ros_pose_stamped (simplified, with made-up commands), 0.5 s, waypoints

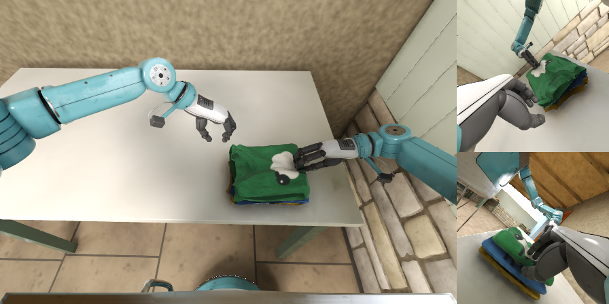R 446 -211 863, -1 61 -79, -1 79 61, 26, tips 15 26 124, 21 67 125, 4 68 125. L 505 32 919, 0 -7 -100, -3 100 -7, 28, tips 15 -25 125, 21 -68 125, 4 -68 125. Base. Head 0 54. Camera 137 0 1362, 58 0 -81, 0 -100 0
right_pose: {position: {x: 0.4464, y: -0.2113, z: 0.8629}, orientation: {x: 0.008, y: -0.946, z: -0.324, w: 0.002}}
right_gripper: {position: 0.0264}
right_thumb: {thumb_x: 0.0149, thumb_y: 0.0260, thumb_z: 0.1243}
right_index: {index_x: 0.0211, index_y: 0.0672, index_z: 0.1254}
right_middle: {middle_x: 0.0039, middle_y: 0.0677, middle_z: 0.1250}
left_pose: {position: {x: 0.5047, y: 0.0324, z: 0.9185}, orientation: {x: -0.014, y: 0.999, z: -0.035, w: 0.002}}
left_gripper: {position: 0.0278}
left_thumb: {thumb_x: 0.0152, thumb_y: -0.0252, thumb_z: 0.1246}
left_index: {index_x: 0.0208, index_y: -0.0677, index_z: 0.1254}
left_middle: {middle_x: 0.0041, middle_y: -0.0683, middle_z: 0.1253}
base: {forward: 0.0000, left: 0.0000, turn_left: 0.000}
head: {pan: 0.001, tilt: 0.950}

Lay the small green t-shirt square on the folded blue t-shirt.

right_pose: {position: {x: 0.4450, y: -0.2418, z: 0.9020}, orientation: {x: 0.001, y: -0.950, z: -0.312, w: 0.000}}
right_gripper: {position: 0.0261}
right_thumb: {thumb_x: 0.0149, thumb_y: 0.0261, thumb_z: 0.1243}
right_index: {index_x: 0.0211, index_y: 0.0670, index_z: 0.1254}
right_middle: {middle_x: 0.0041, middle_y: 0.0683, middle_z: 0.1256}
left_pose: {position: {x: 0.5041, y: 0.0603, z: 0.9437}, orientation: {x: -0.025, y: 0.999, z: -0.037, w: 0.003}}
left_gripper: {position: 0.0599}
left_thumb: {thumb_x: 0.0152, thumb_y: -0.0098, thumb_z: 0.1246}
left_index: {index_x: 0.0208, index_y: -0.0840, index_z: 0.1255}
left_middle: {middle_x: 0.0041, middle_y: -0.0835, middle_z: 0.1253}
base: {forward: 0.0000, left: 0.0002, turn_left: 0.000}
